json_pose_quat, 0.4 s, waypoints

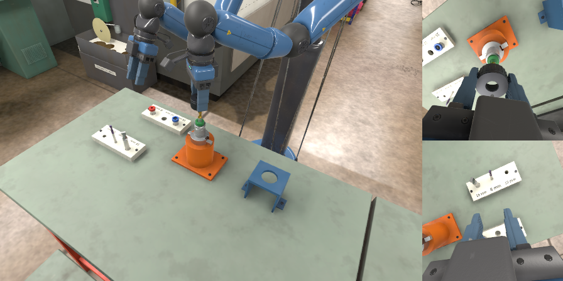R 634 -303 236, 43 -6 -90, -16 -99 -1, 38. L 625 -45 257, 2 0 -100, 58 81 1, 48. Base. Camera 1095 318 694, -59 -40 -71, -59 81 3
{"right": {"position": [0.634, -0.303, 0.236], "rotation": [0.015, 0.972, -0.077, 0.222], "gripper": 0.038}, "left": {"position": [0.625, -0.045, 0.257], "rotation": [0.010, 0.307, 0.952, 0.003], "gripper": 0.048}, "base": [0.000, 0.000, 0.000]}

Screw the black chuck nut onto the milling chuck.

{"right": {"position": [0.634, -0.309, 0.237], "rotation": [0.016, 0.972, -0.080, 0.221]}, "left": {"position": [0.624, -0.043, 0.258], "rotation": [0.011, 0.308, 0.951, 0.002], "gripper": 0.038}}
